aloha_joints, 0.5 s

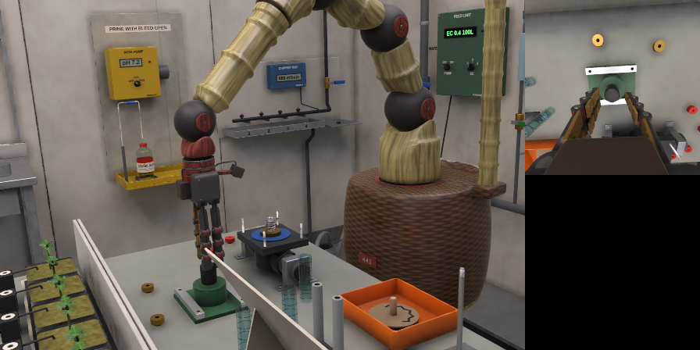R joints 3 25 29 80 0 46 9, 655 -36 110, -1 0 -100, -21 -98 0, 52. Torso joints 269. Camera 1183 867 513, -59 -78 -23, -79 61 -5
[0.058, 0.435, 0.510, 1.403, -0.003, 0.800, 0.152, 0.40, 0.269]

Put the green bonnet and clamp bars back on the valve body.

[0.057, 0.475, 0.532, 1.391, -0.003, 0.746, 0.153, 0.40, 0.269]
